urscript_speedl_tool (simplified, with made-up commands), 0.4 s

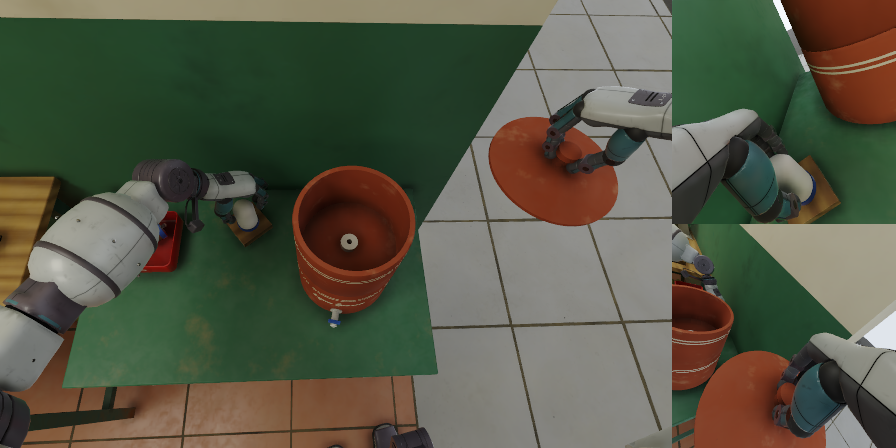R 403 497 359, -4 100 4, -66 -6 75, 18, tips 21 37 153, 29 77 154, 6 75 154. L -192 840 419, 0 100 -1, -80 0 -60, 58, tips 22 -20 153, 30 -97 154, 6 -99 154. Camera 925, 4 91 42, 100 -4 0

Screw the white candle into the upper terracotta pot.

right: speedl(in_tool([0.000, 0.000, 0.000, 0.00, 0.00, 0.00]), a=5)
right: rq_move(247)
right: set_thumb([0.000, 0.000, 0.000])
right: set_index([0.000, 0.000, 0.000])
right: set_middle([0.000, 0.000, 0.000])
left: speedl(in_tool([0.000, 0.000, 0.000, 0.00, 0.00, 0.00]), a=5)
left: rq_move(139)
left: set_thumb([-0.001, 0.001, 0.000])
left: set_index([0.000, 0.010, 0.001])
left: set_middle([0.000, 0.010, 0.001])
